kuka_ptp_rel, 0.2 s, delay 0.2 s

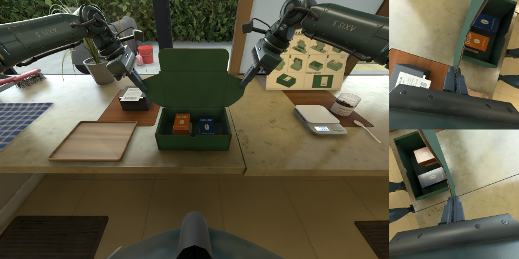R joints 106 35 -94 68 -67 79 -49, 598 -163 1110, 16 38 -91, 98 -15 11, 2. L joints 106 34 -100 64 -60 77 -59, 606 176 1090, 13 -41 -90, -99 -9 -10, 2. Torso joints 402. Base. Head 0 42. Camera 114 0 1337, 74 0 -67, 0 -100 0

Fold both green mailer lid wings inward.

R: PTP_REL {A1 2.68, A2 2.48, A3 -2.46, A4 8.62, A5 -4.69, A6 -4.09, A7 17.90}
R: GRIP(0.0)
L: PTP_REL {A1 4.17, A2 2.60, A3 -4.27, A4 9.34, A5 -4.22, A6 -5.79, A7 17.90}
L: GRIP(0.0)
